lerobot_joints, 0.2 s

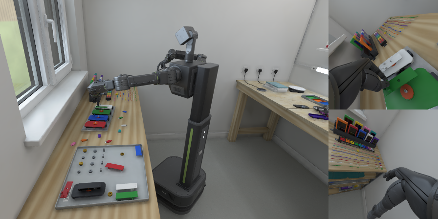R joints 102 72 -90 126 69 -75 56, 481 -266 1083, 0 -1 -100, 100 0 0, 81, tips 13 -11 103, 20 90 104, 5 89 105, -8 34 55, -18 33 50. L joints 78 58 -99 61 126 -44 -55, 595 400 879, 0 0 -100, -77 64 0, 0, tips 13 -34 104, 14 -45 106, 5 -38 52, -9 -36 47, -18 -35 43. Torso joints 736. Base. Camera -624 1253 1525, 51 -75 -42, -80 -59 8
{"right_j1.pos": 101.8, "right_j2.pos": 72.5, "right_j3.pos": -90.1, "right_j4.pos": 125.8, "right_j5.pos": 69.1, "right_j6.pos": -75.3, "right_j7.pos": 55.6, "right_grip.pos": 100, "right_thumb_x.pos": 12.7, "right_thumb_y.pos": -10.7, "right_thumb_z.pos": 103.2, "right_index_x.pos": 20.0, "right_index_y.pos": 89.6, "right_index_z.pos": 103.9, "right_middle_x.pos": 5.1, "right_middle_y.pos": 89.1, "right_middle_z.pos": 105.0, "right_ring_x.pos": -8.0, "right_ring_y.pos": 34.2, "right_ring_z.pos": 55.2, "right_little_x.pos": -18.0, "right_little_y.pos": 32.9, "right_little_z.pos": 50.1, "left_j1.pos": 78.2, "left_j2.pos": 58.2, "left_j3.pos": -99.2, "left_j4.pos": 61.2, "left_j5.pos": 125.7, "left_j6.pos": -43.8, "left_j7.pos": -55.2, "left_grip.pos": 0, "left_thumb_x.pos": 13.2, "left_thumb_y.pos": -34.0, "left_thumb_z.pos": 104.5, "left_index_x.pos": 14.0, "left_index_y.pos": -44.9, "left_index_z.pos": 105.5, "left_middle_x.pos": 5.3, "left_middle_y.pos": -38.1, "left_middle_z.pos": 52.4, "left_ring_x.pos": -8.7, "left_ring_y.pos": -36.3, "left_ring_z.pos": 46.9, "left_little_x.pos": -18.4, "left_little_y.pos": -34.7, "left_little_z.pos": 42.6, "t1.pos": 736.3, "forward.pos": 0.0, "left.pos": 0.0, "turn_left.pos": 0.0}

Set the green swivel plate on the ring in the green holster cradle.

{"right_j1.pos": 101.8, "right_j2.pos": 72.5, "right_j3.pos": -90.1, "right_j4.pos": 125.8, "right_j5.pos": 69.1, "right_j6.pos": -75.3, "right_j7.pos": 55.6, "right_grip.pos": 99, "right_thumb_x.pos": 12.7, "right_thumb_y.pos": -10.8, "right_thumb_z.pos": 103.3, "right_index_x.pos": 19.9, "right_index_y.pos": 89.5, "right_index_z.pos": 103.9, "right_middle_x.pos": 5.0, "right_middle_y.pos": 89.3, "right_middle_z.pos": 104.9, "right_ring_x.pos": -8.0, "right_ring_y.pos": 34.4, "right_ring_z.pos": 54.5, "right_little_x.pos": -17.9, "right_little_y.pos": 32.9, "right_little_z.pos": 49.6, "left_j1.pos": 77.3, "left_j2.pos": 58.5, "left_j3.pos": -98.3, "left_j4.pos": 60.0, "left_j5.pos": 127.0, "left_j6.pos": -45.3, "left_j7.pos": -57.2, "left_grip.pos": 0, "left_thumb_x.pos": 15.5, "left_thumb_y.pos": -45.0, "left_thumb_z.pos": 100.5, "left_index_x.pos": 15.8, "left_index_y.pos": -34.5, "left_index_z.pos": 101.0, "left_middle_x.pos": 5.3, "left_middle_y.pos": -38.1, "left_middle_z.pos": 52.3, "left_ring_x.pos": -8.8, "left_ring_y.pos": -36.5, "left_ring_z.pos": 46.8, "left_little_x.pos": -18.1, "left_little_y.pos": -34.7, "left_little_z.pos": 42.6, "t1.pos": 736.3, "forward.pos": 0.0, "left.pos": 0.0, "turn_left.pos": 0.0}
